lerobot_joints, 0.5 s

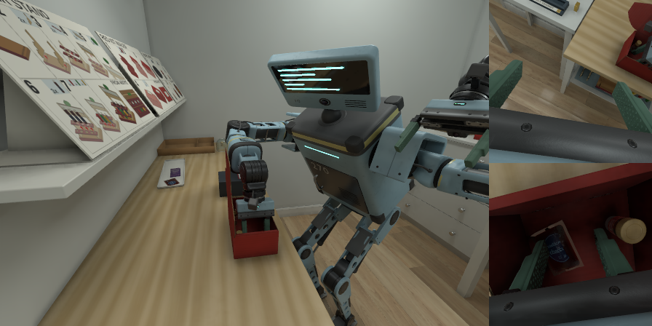R joints 130 4 -101 83 -85 65 8, 528 98 21, 10 25 -96, 94 -34 1, 56. L joints 48 88 65 140 -66 110 49, 285 375 338, 74 0 -67, -4 -100 -5, 110. Torso joints 302. Base. Camera 812 566 478, -44 -83 -35, -88 47 -1
{"right_j1.pos": 130.4, "right_j2.pos": 3.8, "right_j3.pos": -101.1, "right_j4.pos": 83.0, "right_j5.pos": -85.0, "right_j6.pos": 64.8, "right_j7.pos": 8.3, "right_grip.pos": 51, "left_j1.pos": 48.1, "left_j2.pos": 88.1, "left_j3.pos": 64.6, "left_j4.pos": 140.0, "left_j5.pos": -66.1, "left_j6.pos": 110.4, "left_j7.pos": 49.3, "left_grip.pos": 100, "t1.pos": 301.8, "forward.pos": 0.0, "left.pos": 0.0, "turn_left.pos": 0.0}

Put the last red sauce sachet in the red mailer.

{"right_j1.pos": 132.3, "right_j2.pos": 4.1, "right_j3.pos": -99.5, "right_j4.pos": 83.1, "right_j5.pos": -83.4, "right_j6.pos": 66.8, "right_j7.pos": 8.1, "right_grip.pos": 56, "left_j1.pos": 48.1, "left_j2.pos": 88.1, "left_j3.pos": 64.6, "left_j4.pos": 140.0, "left_j5.pos": -66.1, "left_j6.pos": 110.5, "left_j7.pos": 49.4, "left_grip.pos": 100, "t1.pos": 301.8, "forward.pos": -0.2, "left.pos": -0.1, "turn_left.pos": 0.0}
